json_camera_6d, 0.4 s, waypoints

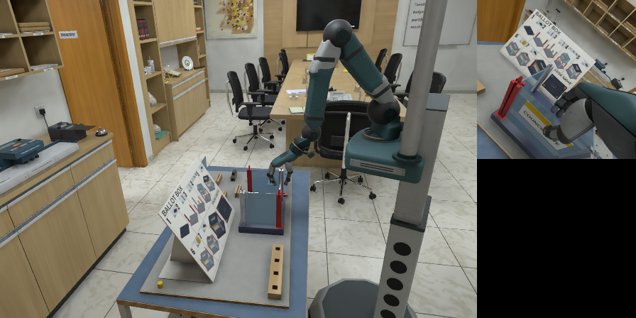R 170 95 1285, 1 94 33, -100 -1 6, 29, tips 15 25 124, 21 69 126, 4 68 126. Base. Camera 807, -4 -91 -41
{"arm": {"position": [0.170, 0.095, 1.285], "rotation": [-0.061, 0.334, -0.941, -0.998, -0.011, 0.060], "gripper": 0.029, "thumb": [0.015, 0.025, 0.124], "index": [0.021, 0.069, 0.126], "middle": [0.004, 0.068, 0.126]}, "base": [0.000, 0.000, 0.000]}

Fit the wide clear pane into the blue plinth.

{"arm": {"position": [0.145, 0.042, 1.285], "rotation": [-0.070, 0.363, -0.929, -0.997, -0.018, 0.069], "gripper": 0.029, "thumb": [0.015, 0.024, 0.124], "index": [0.021, 0.069, 0.126], "middle": [0.004, 0.069, 0.125]}, "base": [0.000, 0.000, 0.000]}
